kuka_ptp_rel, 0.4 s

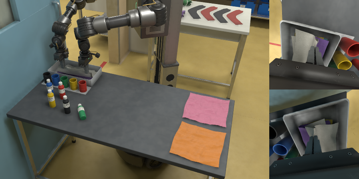R joints 84 -2 -128 55 -55 15 10, 602 -84 72, 0 0 -100, -58 -81 0, 2. L joints 85 -2 -122 89 -58 -5 146, 456 21 72, 0 0 -100, 58 82 0, 2. Torso joints 867. Base. Camera 590 1643 1142, -22 -76 -61, -96 27 1

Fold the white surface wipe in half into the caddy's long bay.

R: PTP_REL {A1 -3.61, A2 -5.67, A3 -3.47, A4 -12.14, A5 0.77, A6 5.41, A7 -3.00}
R: GRIP(0.1)
L: PTP_REL {A1 -2.31, A2 2.12, A3 -0.23, A4 -3.09, A5 0.78, A6 -0.63, A7 -4.75}
L: GRIP(4.7)
